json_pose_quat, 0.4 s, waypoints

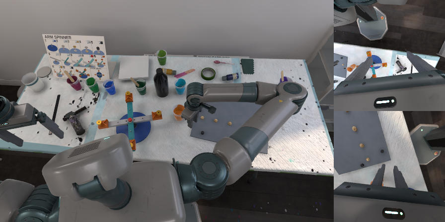R 412 -292 156, 0 1 -100, -63 78 1, 31. L 302 275 485, 0 0 -100, 0 100 0, 128. Base. Camera -55 -139 1098, 51 -3 -86, -18 -98 -7
{"right": {"position": [0.412, -0.292, 0.156], "rotation": [0.001, 0.334, -0.943, -0.004], "gripper": 0.031}, "left": {"position": [0.302, 0.275, 0.485], "rotation": [0.001, 0.000, -1.000, 0.000], "gripper": 0.128}, "base": [0.000, 0.000, 0.000]}

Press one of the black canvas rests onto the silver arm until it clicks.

{"right": {"position": [0.408, -0.353, 0.069], "rotation": [0.004, 0.336, -0.942, 0.000]}, "left": {"position": [0.303, 0.276, 0.485], "rotation": [0.000, 0.000, -1.000, 0.000]}, "base": [0.000, 0.000, 0.001]}
